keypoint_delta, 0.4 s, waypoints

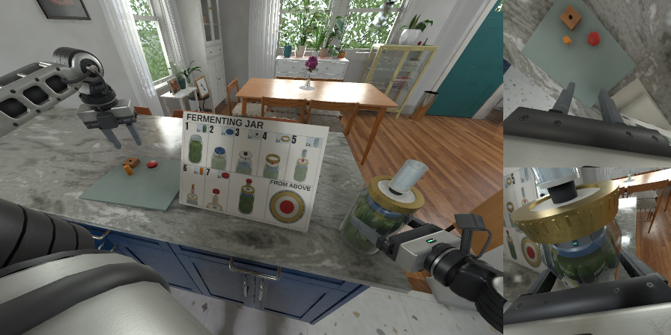R 307 362 238, -24 34 91, 97 0 26, 103. L -378 271 441, -4 99 11, 93 -1 37, 45. Base. Head 31 40. Camera 462, 0 64 76, 100 0 0

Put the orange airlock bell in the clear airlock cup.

R500500500509499503490500497 L399567556490501505501501483 B500500500 E500499
